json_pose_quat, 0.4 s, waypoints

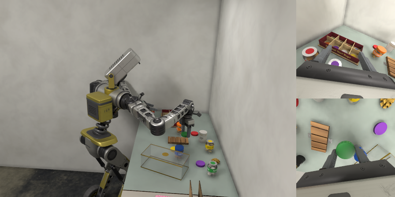R 266 -502 138, 1 0 -100, -33 -94 0, 55. L 426 -48 138, 85 -41 -34, -44 -90 1, 84. Base. Camera -955 -1383 938, 66 67 -35, 72 -70 2
{"right": {"position": [0.266, -0.502, 0.138], "rotation": [0.001, 0.986, -0.166, 0.003], "gripper": 0.055}, "left": {"position": [0.426, -0.048, 0.138], "rotation": [0.131, 0.798, -0.182, 0.559], "gripper": 0.084}, "base": [0.000, 0.000, 0.000]}

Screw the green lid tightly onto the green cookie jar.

{"right": {"position": [0.238, -0.584, 0.139], "rotation": [0.004, 0.986, 0.165, 0.000], "gripper": 0.045}}
